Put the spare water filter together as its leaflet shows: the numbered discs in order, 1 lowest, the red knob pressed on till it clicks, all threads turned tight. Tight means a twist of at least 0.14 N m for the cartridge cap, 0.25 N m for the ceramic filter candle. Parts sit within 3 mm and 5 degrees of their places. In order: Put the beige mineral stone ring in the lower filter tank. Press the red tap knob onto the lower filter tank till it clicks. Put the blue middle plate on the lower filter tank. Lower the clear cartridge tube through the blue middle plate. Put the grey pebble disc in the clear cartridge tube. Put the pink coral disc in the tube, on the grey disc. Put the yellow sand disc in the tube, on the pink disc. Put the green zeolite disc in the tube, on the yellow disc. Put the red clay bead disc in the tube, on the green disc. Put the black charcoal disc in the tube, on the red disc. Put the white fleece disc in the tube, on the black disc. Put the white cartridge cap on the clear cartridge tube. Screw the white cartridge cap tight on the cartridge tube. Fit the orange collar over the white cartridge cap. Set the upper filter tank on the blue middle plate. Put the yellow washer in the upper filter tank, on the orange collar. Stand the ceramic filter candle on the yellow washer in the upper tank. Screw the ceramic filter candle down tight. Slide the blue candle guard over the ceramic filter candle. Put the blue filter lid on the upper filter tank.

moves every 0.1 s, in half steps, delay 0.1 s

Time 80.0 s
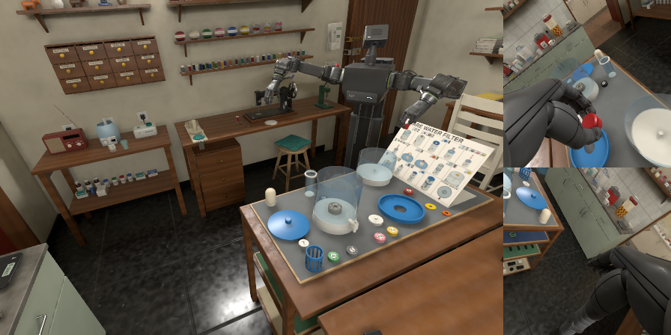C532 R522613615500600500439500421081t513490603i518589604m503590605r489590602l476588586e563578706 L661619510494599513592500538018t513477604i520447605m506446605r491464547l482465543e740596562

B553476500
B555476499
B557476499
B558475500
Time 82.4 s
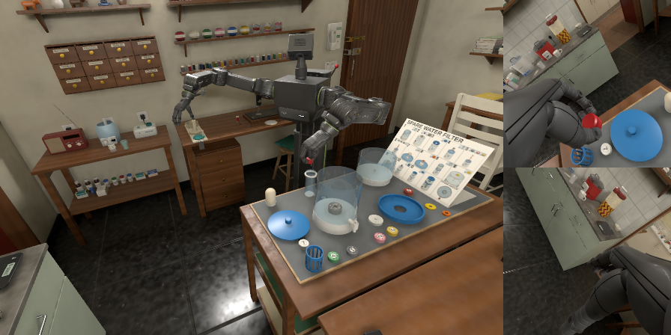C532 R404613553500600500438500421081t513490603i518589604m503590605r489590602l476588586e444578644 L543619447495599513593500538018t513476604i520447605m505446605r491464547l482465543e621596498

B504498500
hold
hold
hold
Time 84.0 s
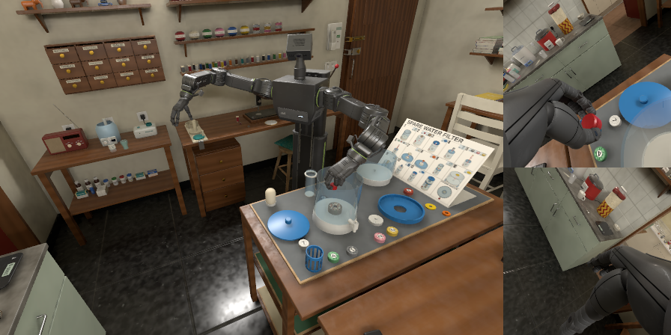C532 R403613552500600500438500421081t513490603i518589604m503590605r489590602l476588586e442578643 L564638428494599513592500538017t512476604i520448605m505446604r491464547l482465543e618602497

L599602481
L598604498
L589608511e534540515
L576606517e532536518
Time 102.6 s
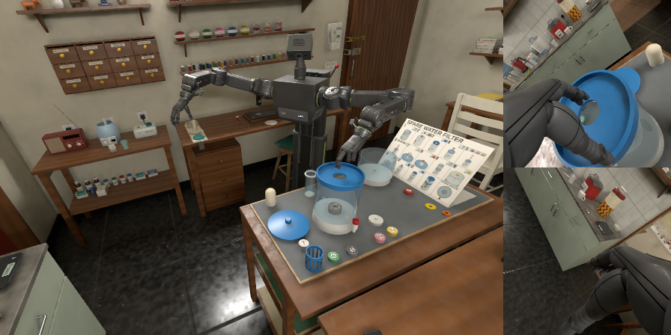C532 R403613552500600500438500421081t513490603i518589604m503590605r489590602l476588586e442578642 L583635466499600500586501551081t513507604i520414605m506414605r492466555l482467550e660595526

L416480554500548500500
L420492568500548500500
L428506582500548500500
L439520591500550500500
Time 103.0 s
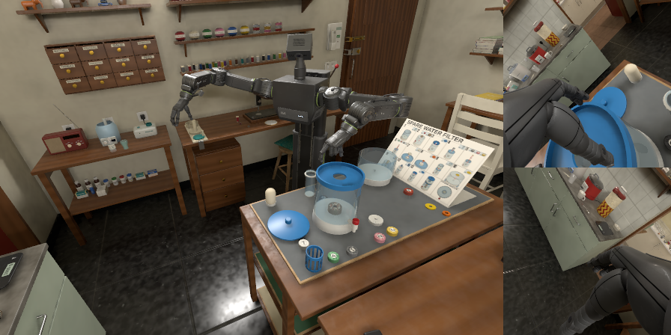C532 R403613552500600500438500421081t513490603i518589604m503590605r489590602l476588586e442578642 L570632473499600500596501527081t513507604i520414605m506414605r492466556l482467550e654599518

L452536600500550500500
L466550604500550500500
L481568604500548500500
L493586596500548500500
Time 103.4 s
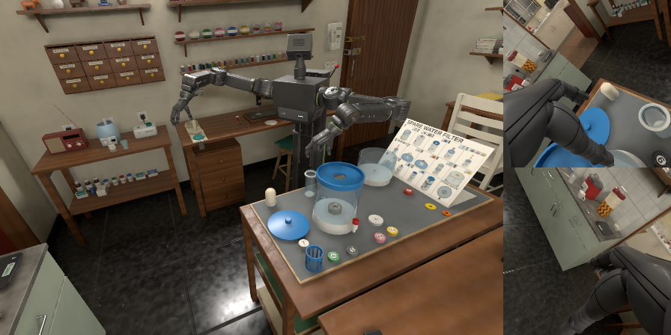C532 R403613552500600500438500421081t513490603i518589604m503590605r489590602l476588586e442578642 L561637488500600500600500499081t513507604i520414605m506414605r492466556l482467550e652601516

L501604579502546499500
L505612559502544499500
L506600536501536502500
L506580519501528502500
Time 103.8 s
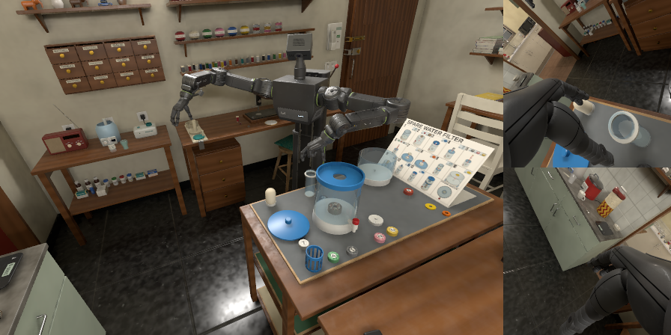C532 R403613553500600500438500421081t513490603i518589604m503590605r489590602l476588586e442578642 L560652501500600500597500474081t513507604i520414605m506414605r492466556l482467550e652603516

L505550509
hold
L501508504
hold
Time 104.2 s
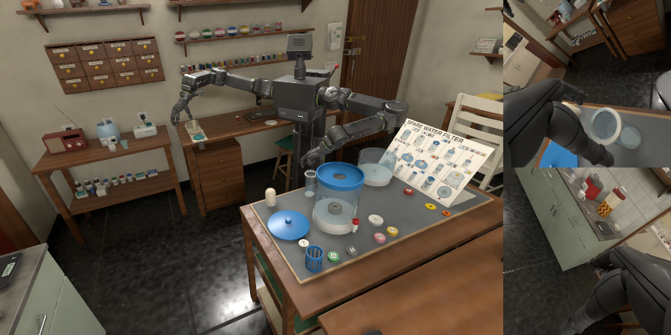C532 R403613552500600500438500421081t513490603i518589604m503590605r489590602l476588586e442578642 L561662503500600500593501463081t513507604i520414605m506414605r492466556l482467550e651606515

hold
hold
L495510506499500498500t500496500i499501500m500502500
L490522507t500495500i499504500m500504500
L488536510m500505500
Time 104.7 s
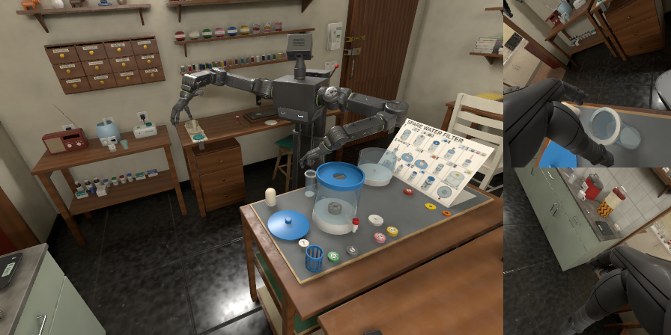C532 R403613552500600500438500421081t513490603i518589604m503590605r489590602l476588586e442578642 L560663504500600500593500462079t513506604i520414605m506414605r492466556l482467550e650606515

L493542506m499500500
L497538505t500492501i500503500m500503500r500500499l500500499
L501532502t499500500i500501500m500501500r500501500l500499500
Lm500502500
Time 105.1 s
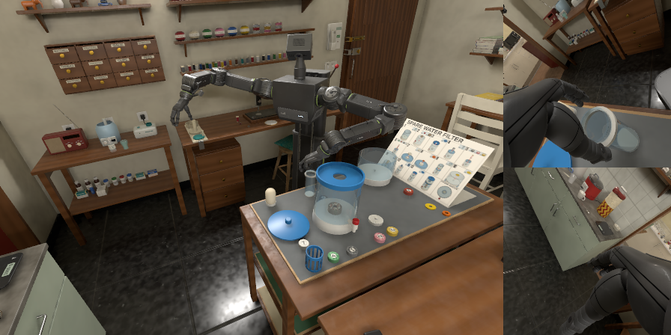C532 R403613552500600500438500421081t513490603i518589604m503590605r489590602l476588586e442578642 L559669504500600500593500462070t513501604i519419605m505417605r492466556l482467550e649609514

L501510502
Lt500502500
Lr500499500l500501500
hold
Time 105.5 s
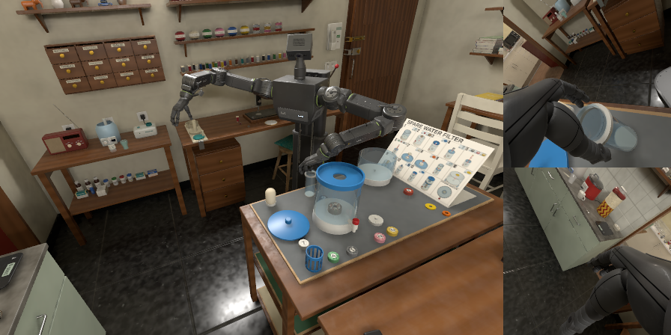C532 R403613552500600500438500421081t513490603i518589604m503590605r489590602l476588586e442578642 L559671504500600500593500462070t512502604i519419605m505419605r492467556l482467550e648610513

hold
Lt500497500i500502500m500502500
L501500502t500495500i500504500m500505500
Lt500495500i500504500
Lt500495500i501504500m500505500
Lt500495500i501504500m500505500
L502500501t500495500i500504500m500505500
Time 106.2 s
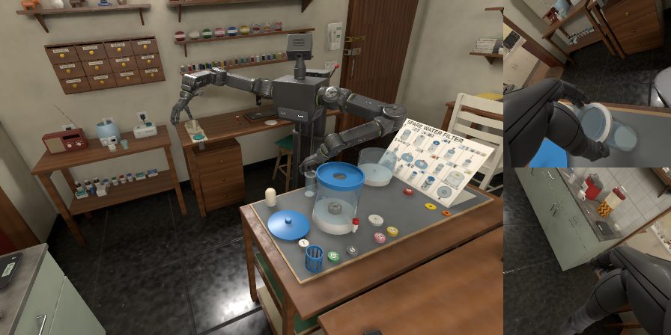C532 R403613552500600500438500421081t513490603i518589604m503590605r489590602l476588586e442578642 L559672505500600500593500462061t513497604i520424605m505424605r492466556l482468550e648610513

Lt501500500i500504500m500502500
Lt500501500i500505500m500499500
Lt500496500i500501500m500502499
Lt500487500i499503500m500505499r500500498l500499498
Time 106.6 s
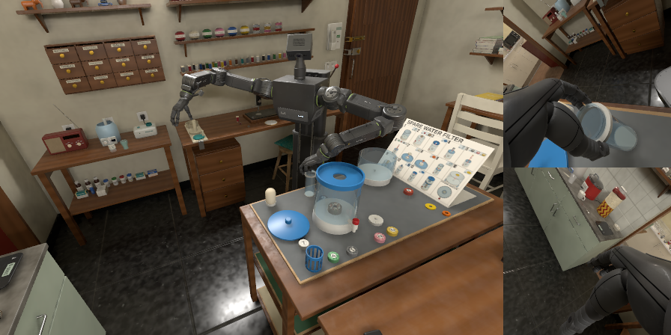C532 R403613552500600500438500421081t513490603i518589604m503590605r489590602l476588586e442578642 L559672505500600500593500462057t513497604i520428605m505426606r492466556l482468550e648610513

Lt501479499i499506500m500509499l501500498
Lt501480498i499508500m500509499r500500497l501500498
Lt501481498i499509500m500510499l501500498
L501496502i499510500r500500498
L499482502r500500498l500500498
L496462501500496500500r500500498l500500498
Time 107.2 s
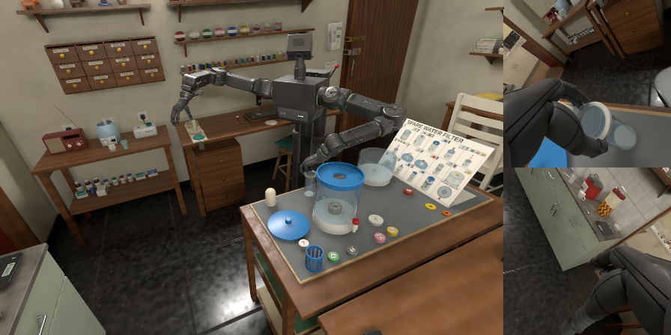C532 R403613552500600500438500421081t513490603i518589604m503590605r489590602l476588586e442578642 L559672505500600500593500462054t513493605i520427606m505427605r492466552l483467547e648610513

L484434496500488500500
L472410491500478500500r500500498l500500498
L463390488500468500500
L458376485500462500500r500500498l500499499
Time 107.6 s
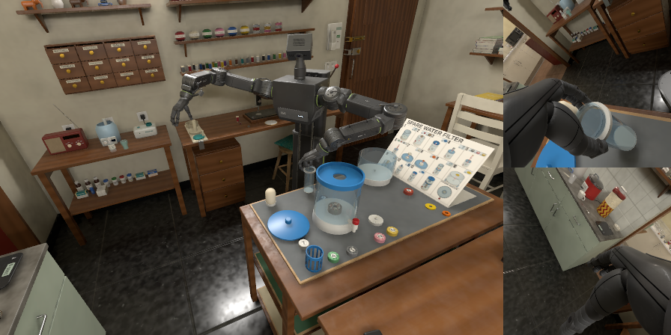C532 R403613552500600500438500421081t513490603i518589604m503590605r489590602l476588586e442578642 L557663504501600500594500467054t513493605i520427606m505427605r492466550l482467545e648608513

L457368481500458500500e474488476
L460364476500456500500e467488472
L468362470501456502500t500481498r499499499l500499499e467484472
L477362465501454502500
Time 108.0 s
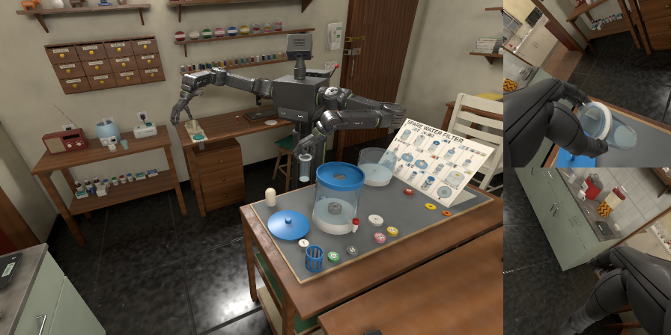C532 R403613552500600500438500421081t513490603i518589604m503590605r489590602l476588586e442578642 L550643501501600500599499488054t513493605i520427606m505427605r492466548l482466544e645606510

L491364457501454502500
L506368448498454501500e470472477
Re501498498 L525378436498454501500r500499499e484460488
L542390425500454500500e496454499
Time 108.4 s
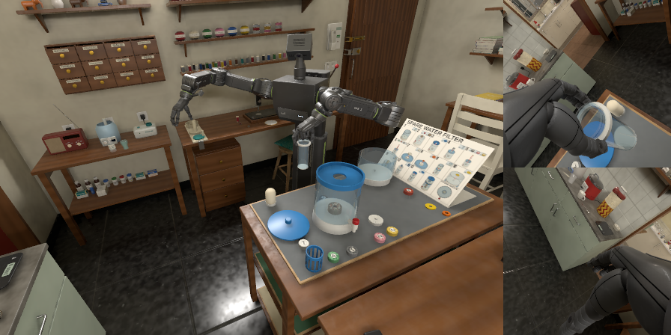C532 R403613552500600500438500421081t513490603i518589604m503590605r489590602l476588586e442578642 L547622494500600500599500514054t512493605i520427606m505427605r491465548l482465543e640603506

L560410415500454500500e514458511
L575430407500454500500e522460518
L587454401498452501500e530470524
L595474397498452501500e533478528
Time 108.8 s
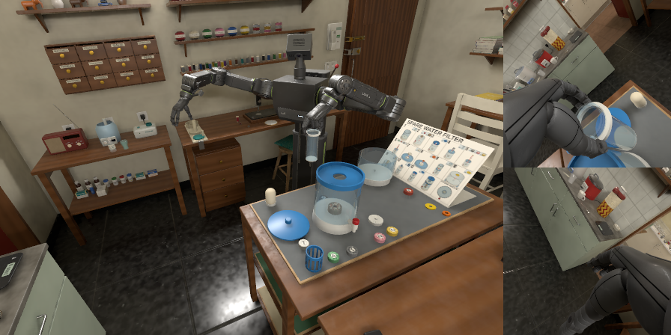C532 R403613553500600500438500421081t513490603i518589604m503590605r489590602l476588586e442577642 L555606481500600501592499538054t512493605i520427606m505427605r491465547l482465543e641596507

L595496397498452501500
L590512402500454500500
L573524422499462498500
L554528442499470498500
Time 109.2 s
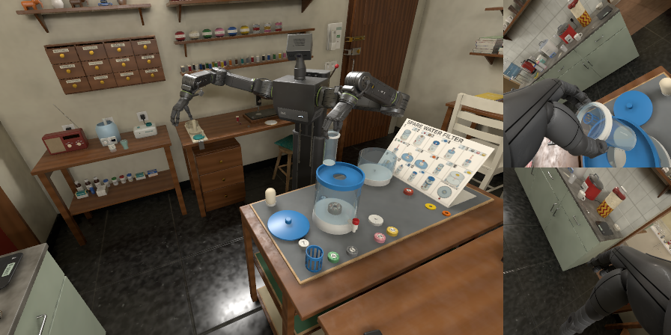C532 R403613553500600500438500421081t513490603i518589604m503590605r489590602l476588586e442578642 L569604464499600501579500561053t512493605i520427606m505427605r491465547l482465543e646594511

L532522468
L516512485498490499500
hold
hold
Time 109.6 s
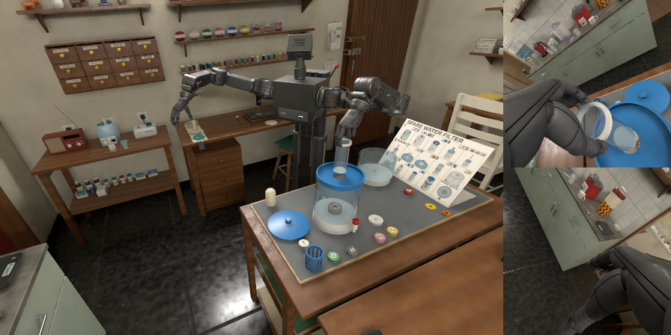C532 R403613552500600500438500421081t513490603i518589604m503590605r489590602l476588586e442578642 L576607457500600501571499571053t512493605i520427606m505427605r491465547l482465543e647595512

hold
L503516503
L505532503501500502500
L505540503
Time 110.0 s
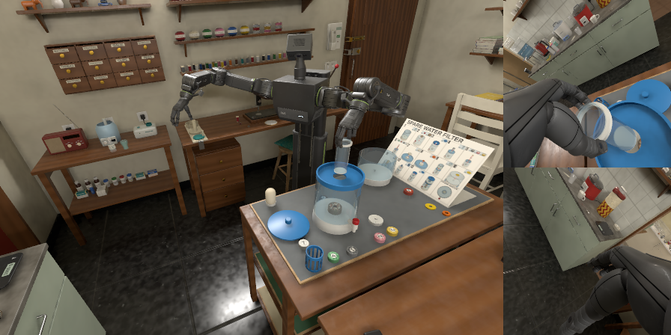C532 R403613552500600500438500421081t513490603i518589604m503590605r489590602l476588586e442578642 L576608456500600500570500571053t512493605i520427606m505427605r491465547l482465543e648596513

L505542503
L503550503
L501562504
L501582502
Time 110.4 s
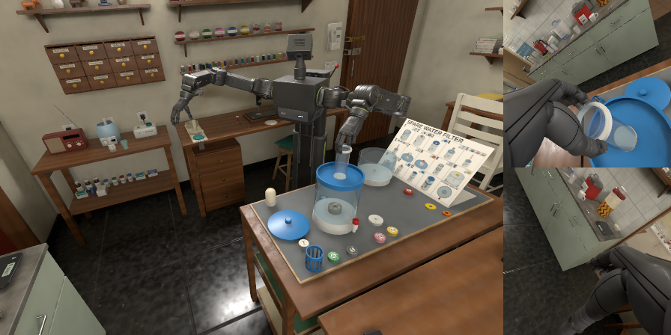C532 R403613552500600500438500421081t513490603i518589604m503590605r489590602l476588586e442578642 L577615456500600501570500571053t512493605i520427606m505427605r491465547l482465543e650597514

L501598504
L502606501
L501606504
L501590504
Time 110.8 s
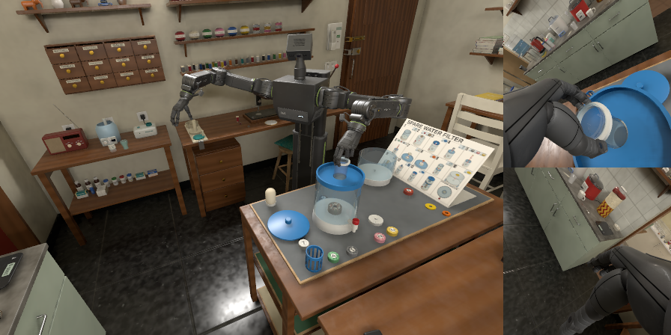C532 R403613552500600500438500421081t513490603i518589604m503590605r489590602l476588586e442578642 L577630456500600501570500571053t512493605i520427606m505427605r491465547l482465543e652600517

L501568504
L501540504
L501520504
hold
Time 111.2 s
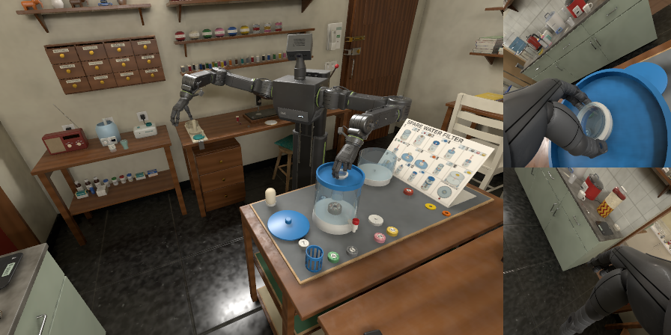C532 R403613552500600500438500421081t513490603i518589604m503590605r489590602l476588586e442578642 L577642457499600501570500571053t512493605i520427606m505427605r491465547l482465543e654601518

L501500502
hold
hold
Lt501491500i500505500m500505500
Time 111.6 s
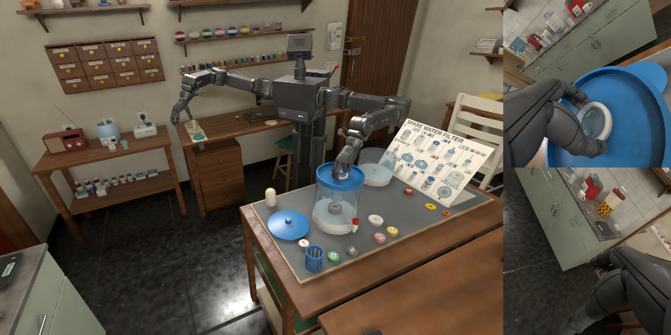C532 R403613553500600500438500421081t513490603i518589604m503590605r489590602l476588586e442578642 L577643457499600501570500571053t512493605i520427606m505427605r491465547l482465543e654601518

L501498502t500499500i500500501m500500501
Lt500501500i500499500m500499500
L501494502t500501500i500498500m500498500
L501480502t500502500i500498500m500498500
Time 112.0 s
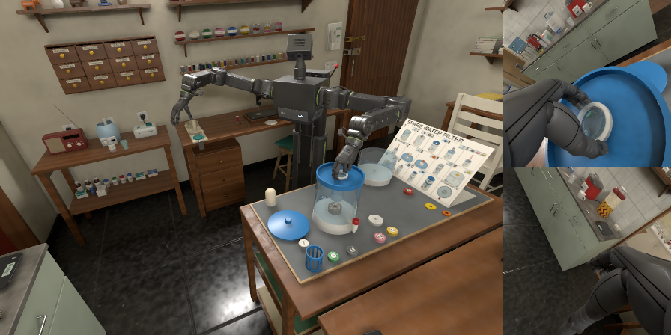C532 R403613553500600500438500421081t513490603i518589604m503590605r489590602l476588586e442578642 L577643457499600500570500571056t512495605i520426606m505426606r491465547l482465543e654601518

L501462502t500502500i500497500m500497500
L498458501500492500500t500508500i500492500m500492500r500500502l500500502
L494464500500484500500i500494500r500501503l500501503
L489470499500472500500r500502504l500501505
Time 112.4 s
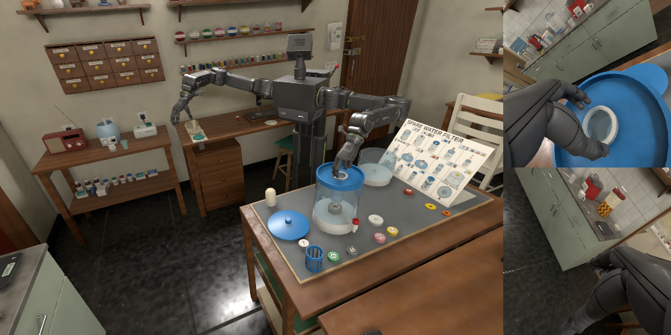C532 R403613552500600500438500421081t513490603i518589604m503590605r489590602l476588586e442578642 L577639456499600501570500572064t512498605i520422606m505422606r491465547l482465543e653601518

L489470497500462500500r500501505l500501504
L496468499500456500500
L503466503500456500500r500500503
L510470505500462500500l501500501
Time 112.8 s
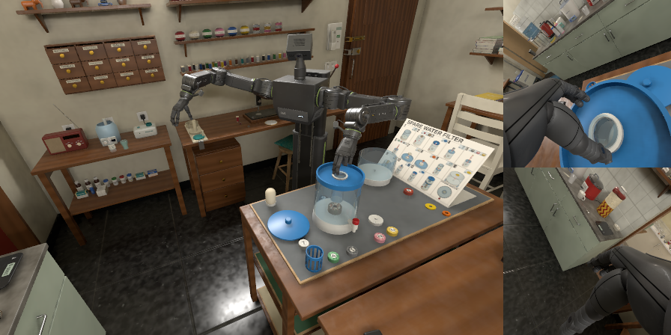C532 R403613552500600500438500421081t513490603i518589604m503590605r489590602l476588586e442578642 L575634456499600501556500583074t512504605i520418606m505417606r492466553l482467548e652600516

L512476507500472500500r500500502
L510484505498482501500
Ll500500501
L502496501500496500500
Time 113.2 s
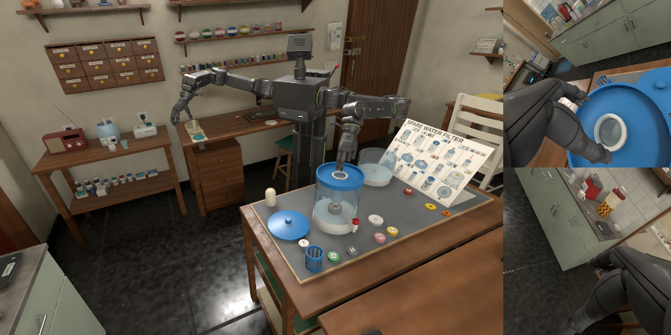C532 R403613553500600500438500421081t513490603i518589604m503590605r489590602l476588586e442578642 L577630457499600501540500592074t512504605i520418606m505417606r492466555l482467549e651600516

L501498502
hold
hold
B501499500
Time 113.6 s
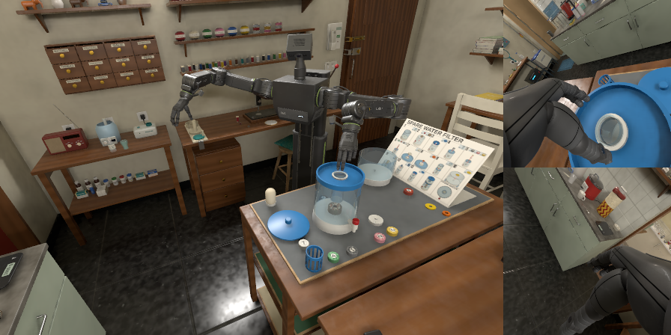C532 R403613552500600500438500421081t513490603i518589604m503590605r489590602l476588586e442578642 L577630456499600501538500592074t512504605i520418606m505417606r492466556l482467550e651600516

B506497500
B513493500
B520489501
B526486501
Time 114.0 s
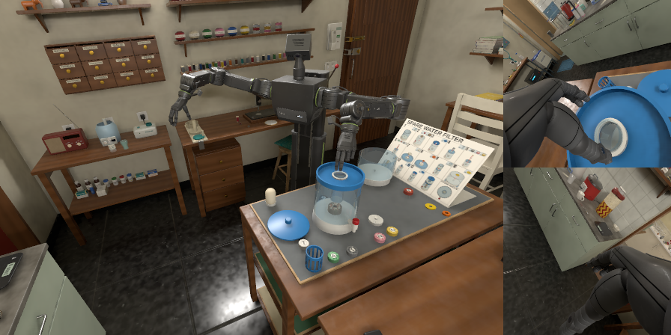C532 R400612551499600500438499421081t513490603i518589604m503590605r489590602l476588586e439578641 L574630455499600500538500592074t512504605i520418606m505417606r492466556l482467550e648600514

B532483501
B538480500
B543477501
B547475501
